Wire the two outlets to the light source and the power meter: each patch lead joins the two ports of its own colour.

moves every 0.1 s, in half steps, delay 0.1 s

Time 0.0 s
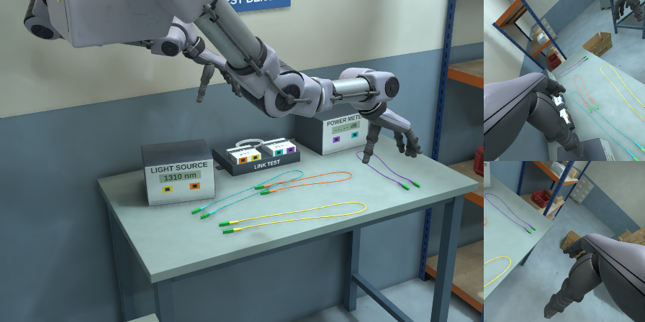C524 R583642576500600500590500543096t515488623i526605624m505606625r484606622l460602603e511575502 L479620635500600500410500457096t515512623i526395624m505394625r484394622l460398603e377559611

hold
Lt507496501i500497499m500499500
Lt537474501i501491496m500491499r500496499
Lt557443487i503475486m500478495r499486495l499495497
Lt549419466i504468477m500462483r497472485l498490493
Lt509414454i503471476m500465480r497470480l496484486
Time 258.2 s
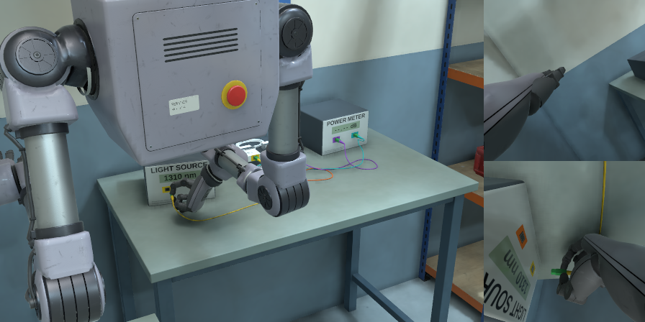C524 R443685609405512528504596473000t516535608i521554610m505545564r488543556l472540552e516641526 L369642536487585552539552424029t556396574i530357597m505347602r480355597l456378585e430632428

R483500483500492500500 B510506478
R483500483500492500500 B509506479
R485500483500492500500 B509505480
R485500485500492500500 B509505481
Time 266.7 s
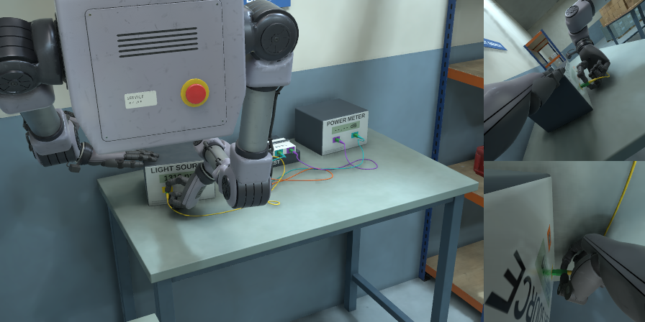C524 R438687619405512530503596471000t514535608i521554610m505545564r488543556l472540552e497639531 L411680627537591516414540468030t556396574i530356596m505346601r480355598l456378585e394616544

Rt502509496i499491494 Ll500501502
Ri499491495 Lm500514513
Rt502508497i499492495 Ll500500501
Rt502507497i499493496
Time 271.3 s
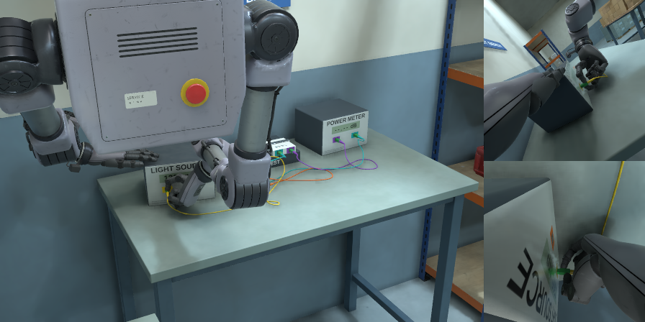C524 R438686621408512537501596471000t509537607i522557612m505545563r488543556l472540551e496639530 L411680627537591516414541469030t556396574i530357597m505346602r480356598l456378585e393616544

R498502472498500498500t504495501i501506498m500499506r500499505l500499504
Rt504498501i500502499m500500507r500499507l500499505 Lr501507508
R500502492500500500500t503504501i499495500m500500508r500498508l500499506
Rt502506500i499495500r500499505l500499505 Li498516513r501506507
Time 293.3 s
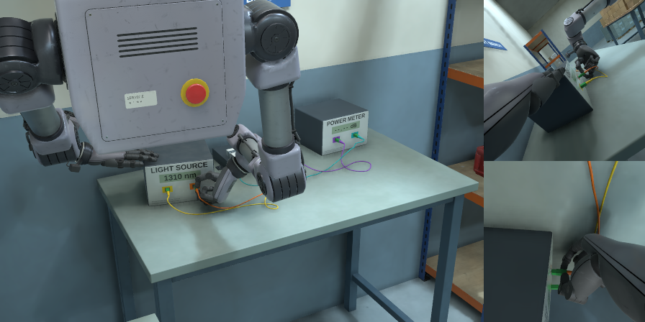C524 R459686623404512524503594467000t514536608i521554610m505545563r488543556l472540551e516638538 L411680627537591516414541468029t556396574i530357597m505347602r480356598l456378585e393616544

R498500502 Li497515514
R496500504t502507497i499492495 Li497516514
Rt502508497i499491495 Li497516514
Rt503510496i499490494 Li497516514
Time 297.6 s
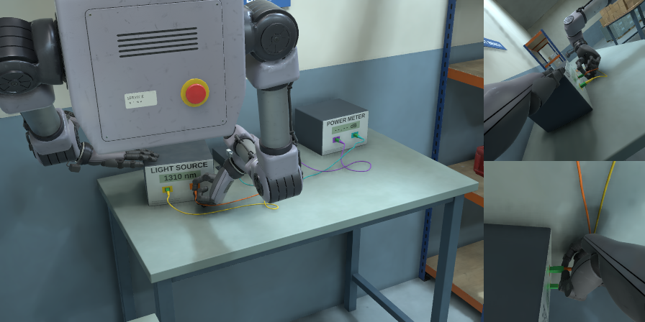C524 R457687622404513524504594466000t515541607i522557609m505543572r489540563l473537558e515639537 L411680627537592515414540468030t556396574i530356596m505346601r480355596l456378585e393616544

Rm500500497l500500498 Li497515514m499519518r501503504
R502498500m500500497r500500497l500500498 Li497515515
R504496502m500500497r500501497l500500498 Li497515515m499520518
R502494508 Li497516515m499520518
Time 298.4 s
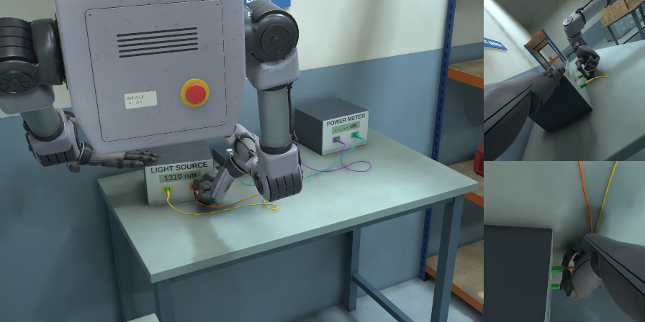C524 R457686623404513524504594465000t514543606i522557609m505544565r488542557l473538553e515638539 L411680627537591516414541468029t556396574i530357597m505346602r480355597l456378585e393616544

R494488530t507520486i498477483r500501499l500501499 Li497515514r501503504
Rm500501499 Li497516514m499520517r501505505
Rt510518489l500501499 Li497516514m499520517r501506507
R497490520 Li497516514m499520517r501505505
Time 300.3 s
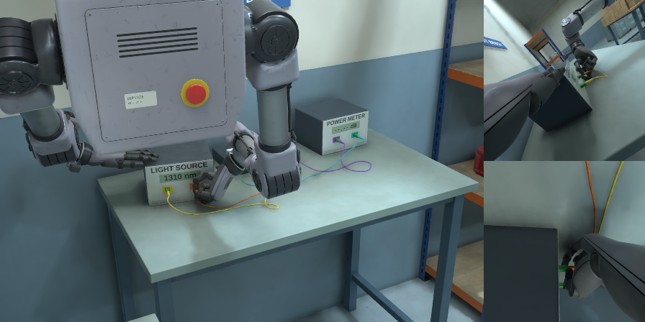C524 R457686625404513524504593464000t510546604i522558609m505545562r488543556l472541551e514638542 L411680627537592515415540467030t556396574i530356596m505346601r480355596l456378585e393616544

R493484518 Li497516514m499520518r501501502
R493484518506500500500 Li497516515m499521518
Li497516515m499521518
Li497516515m499521518r501503504
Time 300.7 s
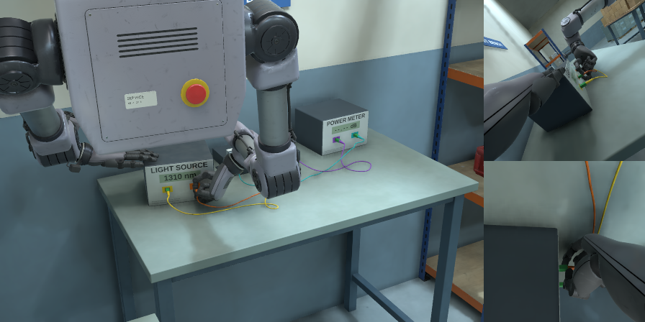C524 R457685625404514525504593464000t510547604i522559610m505545562r488543556l472541551e514638542 L411680627537591515415540467030t556396574i530356596m505346601r480355596l456378585e393616544

Li497516515m499521518r501503504
Li497516515m499521518r501504506
R493488516 Li497516515m499521518r501504505
R498494506502500500500 Li497516515m499521518r501504504
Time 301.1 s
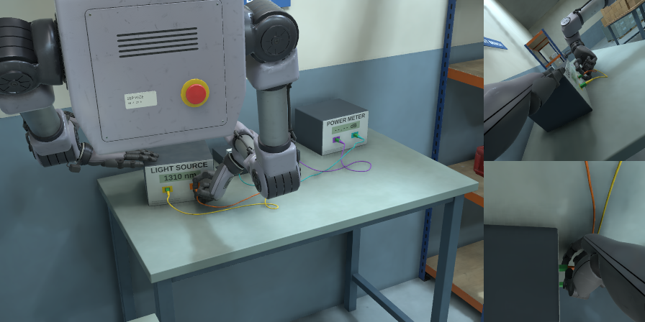C524 R457685625404514525504593464000t510547604i522559610m505545562r488543556l472541551e514638542 L411680627537591515415541467030t556396574i530357597m505346602r480355597l456378585e393616544

R500500496500500500500 Li497516514m499521518r501504505
R500500494500500500500 Li497515514m499521518r501503503
R500500492 Li497515513m499520517
Li497515513m499520517
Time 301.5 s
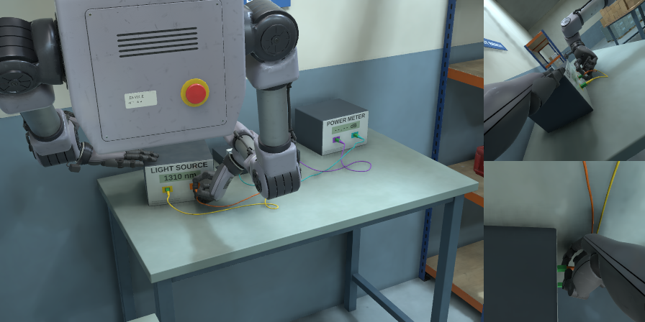C524 R457685625404514525504593463000t511546605i522558610m505545562r488543556l472541551e514638541 L411680627538591516414541468029t556396574i530357598m505347603r480356599l456378585e394616544

Li497515513m499520517r501502502
Li497514513m499519516r501502501
Li497514513m499519516r501502501
Li497514512m499519516r501502500
Li497514512m499519516
R502500492 Li497514513m499519516r501501499
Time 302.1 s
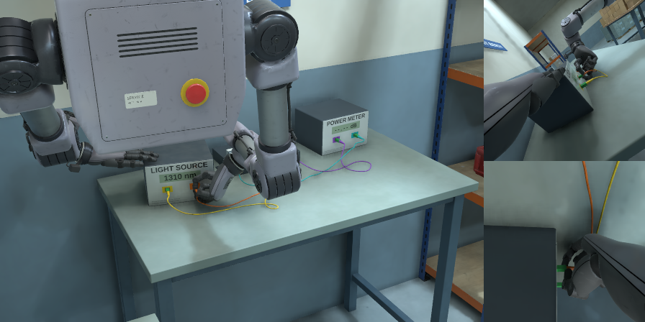C524 R457685625404514525504593463000t512545605i522558610m505545562r488543556l472541551e514638540 L411680627538591516414541469029t556396574i530357598m505347603r480356599l456378585e394616544

Li497514513m499519516r501501500
Li497514513m499519517r500499498
Li497515514m499519517
Li497515514m499519517r501502502
Ri498475481 L497522488491498513500i497515514m499520518r500500502
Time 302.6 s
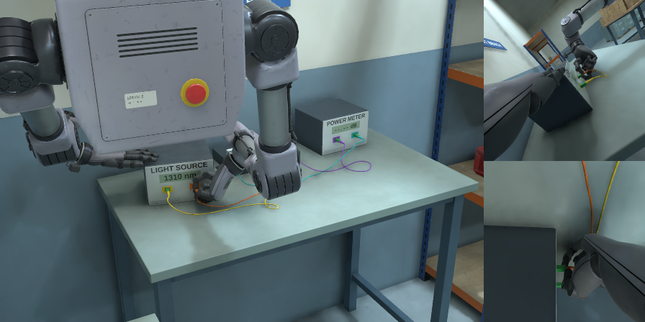C524 R457685625404514525504593463000t512545605i522558610m505545562r488543556l472541551e514638540 L411680627537592515414540468030t556396574i530356596m505346601r480355595l456378585e393616544

R500500496t506511492i498481487m500499503r500499503l500499502 L498492494496500508500i497515514m499520518r500501503
Rt504496500i500494496m500499506r500497506l500499504 L500462496500500502500i497514513m499519517r500500502
R500498498t502487503i500503500m500498509r500499506l501497506 L499448480500500502500i497512509m499517513r500500501
R502496498t503487503i501504500m500499508r500499506l500499505 L501442456i499499499m499509506
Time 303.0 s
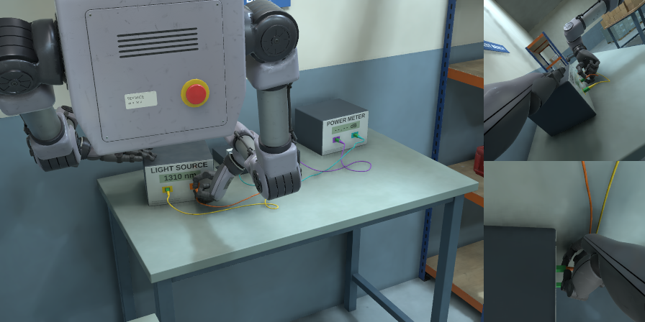C524 R457686624404514525504593463000t513541606i522558610m505544567r489541560l472539554e514638540 L411674626539591516415542469015t556396574i529370609m505363617r480355598l456378585e394618542

R508496497t503488503i500504500m500500506r500500507l500499504 L504442432498500500500i501490492m500489492
R515498489498500498500t501496501i500502499r500499505l500500503 L501446416500500498500i501488490m500484487r500500499
R527494478r500500502 L501458418i501491491m500486487
R538486464t500500499i500501500 L502466432498502502500i501495494m500493493
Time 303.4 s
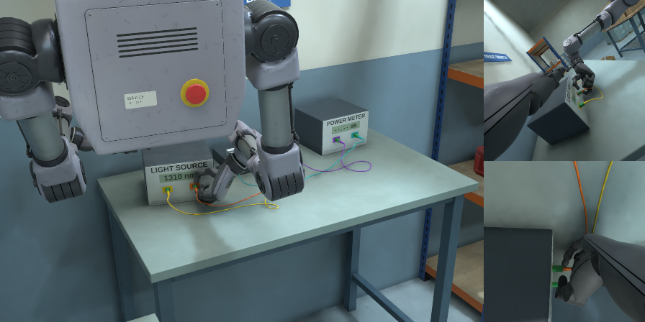C524 R459684623404515525505593463008t516530609i522563609m505543574r489540567l473538559e516638540 L411662612538591517415542469024t556396574i530361602m505354610r480356598l456378585e399629527

R544464445r500500499 L503476454m500494494
R542438430 L502484470498500502500
R540420428500500502500 L501494484r500500501
R536418440
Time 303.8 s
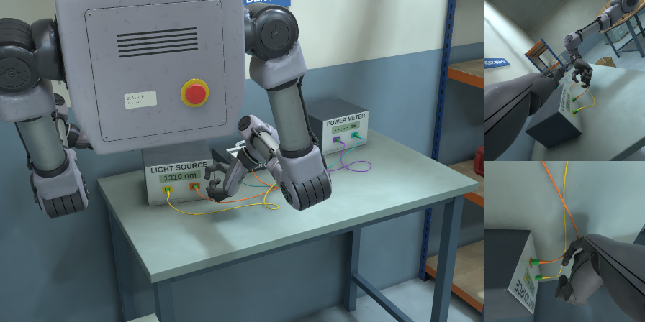C524 R468674610404515525505593463009t516530608i522564610m505543574r489540566l473538560e529638528 L411657603537592516414540469029t556396574i530357597m505347602r480355597l456378585e402634518

R529426456
R520446467
R513464477 Lr500500499
R509478489
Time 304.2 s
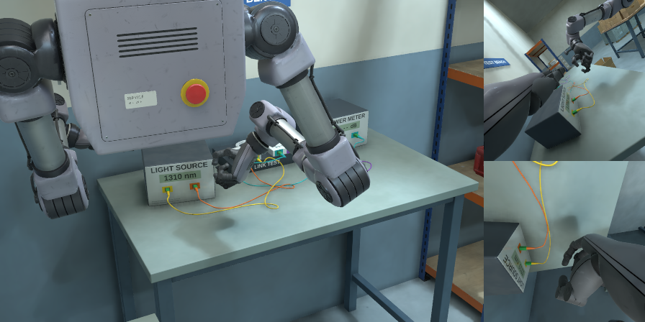C524 R474660601404515525505593463009t516529608i522564610m505543574r489540566l473538560e547632521 L412657603537592516414540469029t556396574i530357597m505347602r480355598l456378585e402634518

R504488496 Lr500500499
hold
hold
hold
hold
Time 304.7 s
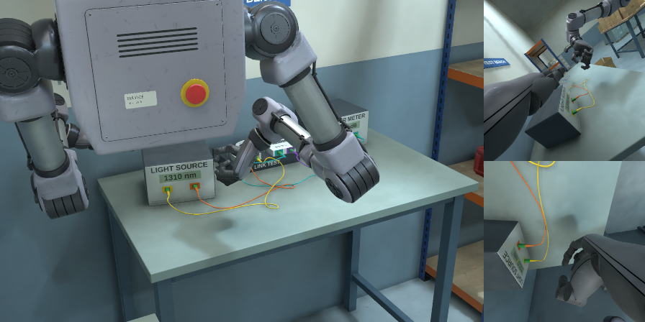C524 R475658600404515525504593463009t516529608i522564610m505543574r489540566l473538560e551629520 L411657603537592516414540469029t556396574i530357597m505347602r480355597l456378585e402634518

hold
R500500504
hold
hold
hold
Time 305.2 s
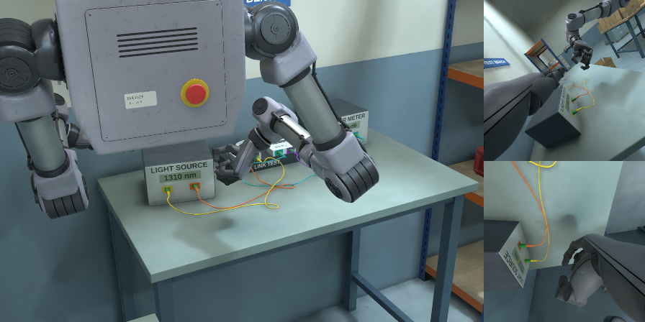C524 R475658600404514525504593463009t516529608i522564610m505543574r489540566l473538560e551629521 L412657603537592516414540469029t556396574i530357597m505347602r480355597l456378585e402634518

R495514512 L499506516
R490530525502502500500 L498514538
R481552547506506502500 L494522568498498500500
R474572561508512504500 L495530586496498502500
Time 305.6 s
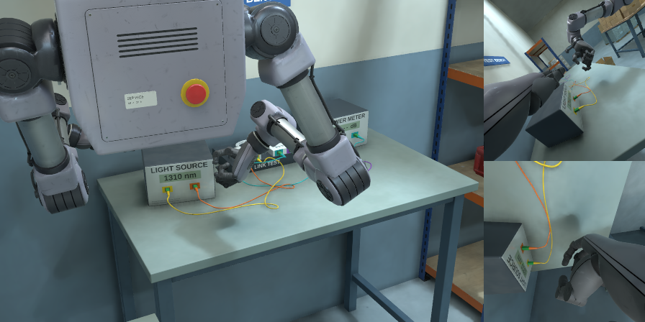C524 R473662604404514526504593464009t516529608i522564610m505543574r489540566l473538560e547632522 L411660608537592515414540468029t556396574i530357597m505347602r480355597l456378585e401633521

R466582568513516509500 L495534588496498508500
R466582566515518509500 L495538576495498510500
R473568552512514505500 L497542546498500508500
R475550541 L499542520500500506500
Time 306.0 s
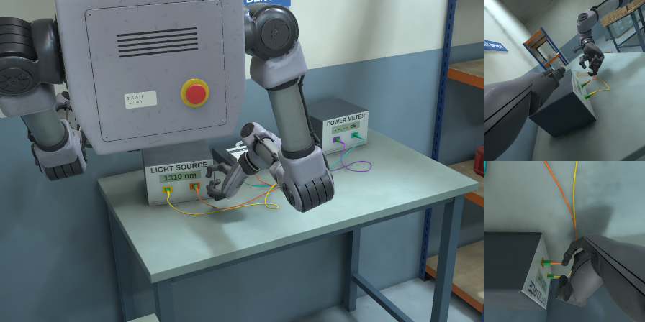C524 R467679619407505537494596473009t516529608i522564610m505543574r489540566l473538560e530638526 L410668625533594512413535466029t556396574i530357597m505347602r480355597l456378585e398622538

R482534527502502498500 L500534504
R487520515 L500524500
R494510508 L500524498
L500528498
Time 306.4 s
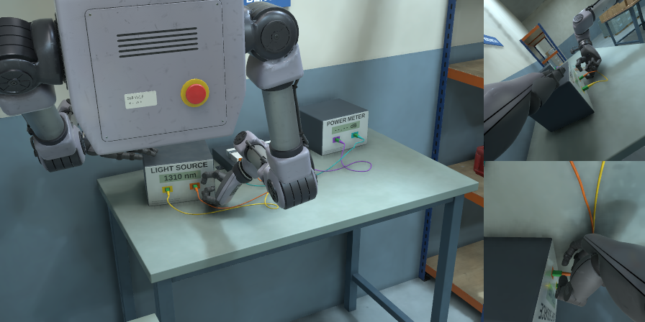C524 R463685624408504538494597475008t516529608i522563609m505543574r489540566l473538560e522639531 L410675626532594511412534466029t556396574i530357597m505347602r480355597l456378585e397618542

L500532498
L500530496
L500530492r500501502
R500502498 L503536490i500501502r500501502
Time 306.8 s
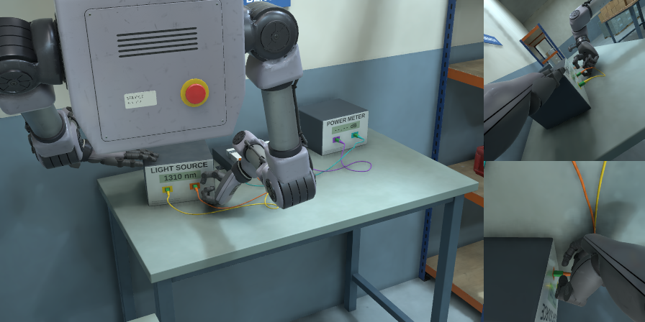C524 R463685624408505538494597475008t516529608i522563609m505543574r489540566l473538560e521639532 L410680626533594513413535466032t556396574i531354593m505343598r480353594l456378585e395617543

L503532490i499504506m500505506r500502503
Ri500502500
Ll500502502
Li499506508m500510512r501505507
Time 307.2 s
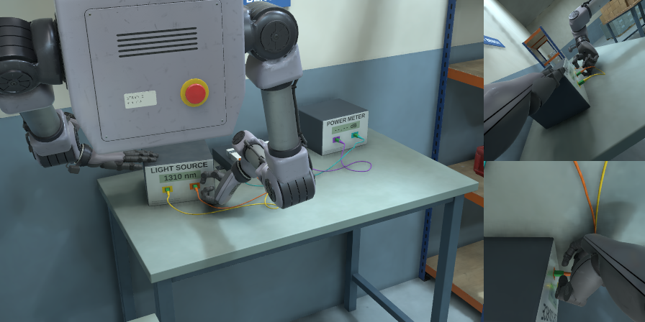C524 R462685625408505539494597475008t516529608i522563609m505543574r489540566l473538560e521639532 L410681626535592515414538467035t556396574i531351590m505341594r479350591l455377584e394617543

Rt500502501i500500501 Li499507509r501506508
R498502496t500502500i500498500m500500499l500500499 L503524490i499507510m500511513r501507509
R492504498t500506498i499495498m500500497r500500497l500500498 L503530490i499508510m500512514r501508510
R488502497t499500500i500501500m500501500r500500499l500499500 L503530490i499509511m500513515r501509510
R488502497t500499501i500502501m500500501r500500501 Li499511513m500514516r501510511
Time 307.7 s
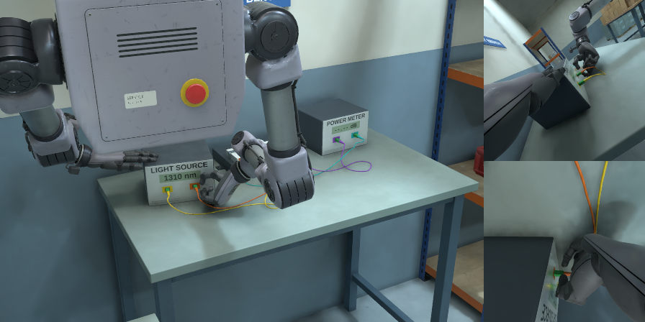C524 R461686625408505539494597475004t516532608i522560609m505543573r489540565l473538559e520639532 L410682627537592516414540467035t556396574i531351590m505341595r479350591l456378585e393616544

R490502497l500500501 Lm500515516r501510512l500501501
R488502495500500502500t500499500i500502501 Li498511513m500513514r501513514
R486502495 Li498512514m500514515r501511513
R488504495 Li498513514m500516517r502513513
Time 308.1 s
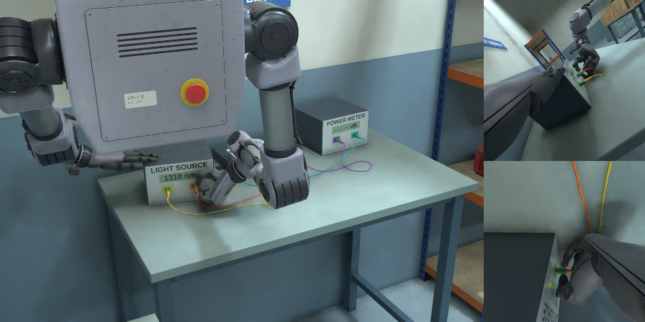C524 R459686625408504538494597475005t516531609i522561610m505543574r489540566l473538559e518639532 L410681627538591516415541468033t556396574i531353592m505343597r479352593l456379586e393616544

Li498514515m500516517r502513514
R498504496t500502500i500499500 Li498515515m500515516r502514514l500499499
Rt500505500i500495500 Li498516515m500516516r502514514
R498504496t500505500 Li498517516m500517517r502514514
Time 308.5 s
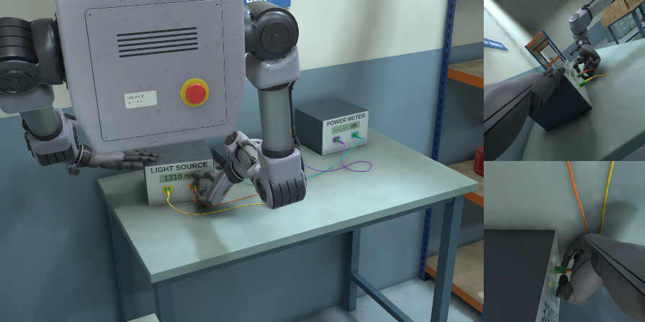C524 R457686625408504538494597475005t515531608i522560610m505543574r489540566l473538560e516639532 L411681627538591517415542468032t556396574i531354594m505344598r480353595l456380587e393616544

R498504496t500504500i499495500 Li498516515m500518517r502514514l500498498
R500504496t500503500i500500499 Lm500518517r502515514
Rt501503498i500495497r500500499 Li498516515m500518517l500498498
Rt503514492i499485491m500500497r500500497l500500498 Li498516515m500518517
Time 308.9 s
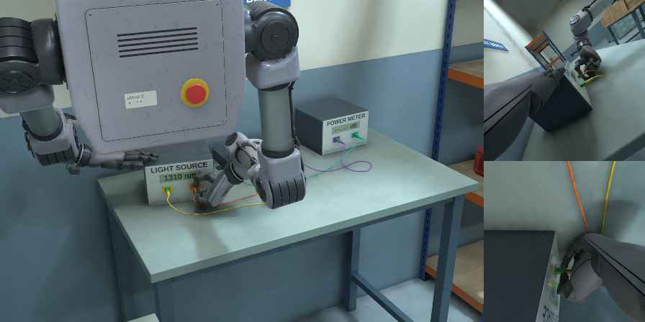C524 R457686625408504538493597475000t515536609i522556610m505543574r489540566l473538560e516639532 L411681627539591517415542469031t556396574i530356595m505345600r480355597l456378585e393616544

Rt504523486i498478484 Li498516515r502514513l500501500
Rt504520488i499481486m500500497r500500497l500500497 Li498516515l500501501
Rt503516491i499484490m500500497r500500497 Li498517516m500518516
Rt502512494i499487493m500500497r500500497l500500498
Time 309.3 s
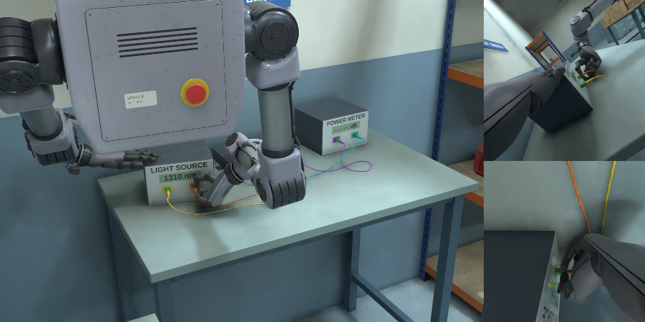C524 R457687625408504539493597475000t515536608i522555609m505543571r489540563l473538557e516639532 L411680627539591517415542469030t556396574i530356596m505346601r480356597l456378585e393616544

Rm500500497r500500497l500500498 Lm500518517
Rt502513493i499487492m500500497r500501497l500500498 Lm500518516
R498500494
R497500492m500500497r500501497l500501498
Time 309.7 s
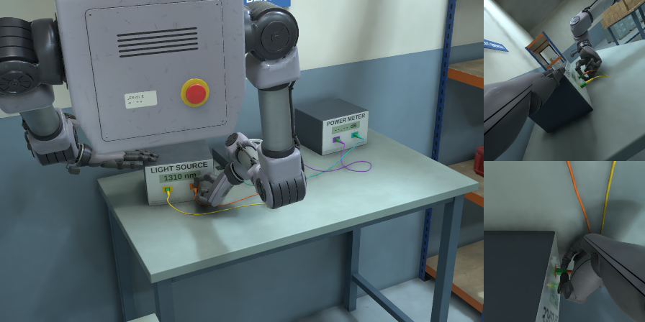C524 R457687625408504539493597475000t515536608i522554610m505544567r488541559l473538554e516639532 L411680627539590517415542469030t556396574i530357596m505346602r480356598l456378585e393616544

Rt503514492i499486491m500500497r500501498l500501498 Lm500518516
Rt503517491i499484489m500501498l500501498
Rt504520489i499481487m500501498r500501499
Rt504522486i498479484m500501499r500501499l500501499 Lr502512512
R498502492t504521487i499480485r500501500
R500502492t502513492i499489491m500499504r500499503l500500502
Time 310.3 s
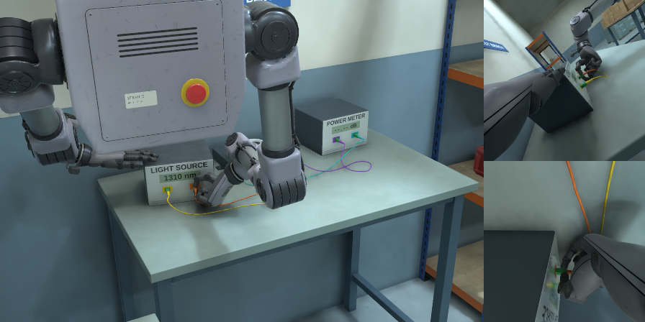C524 R457686625408504539493597475000t515536609i522555610m505545563r488543556l472539552e516640532 L411680627539590517415543469029t556396574i530357597m505347602r480356598l456378585e393616544

R502500492t501501498i500501498m500499509r500498508l500499504 Li498517516r501512511
Rt501495500i501507500m500501508r500499507l500500506 Lr501511511
R502502492500496500500t501493500i501507500m500500506r500499506l500499505
R502502494500482500500t500494501i501506501m500500504r500499505l500499504 Li498516515
